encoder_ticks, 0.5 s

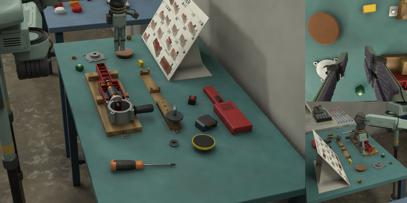R joints -90 103 73 112 71 100 -24, 591 220 98, -1 -1 -100, -4 -100 1, 32. Torso joints 618. Base. Camera 178 -1494 974, 26 79 -55, 95 -30 3
1028,3223,2878,3326,2850,3189,1775,32,618,0,0,2048

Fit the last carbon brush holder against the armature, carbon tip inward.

1083,3200,2946,3082,2938,3191,1987,32,618,0,0,2048
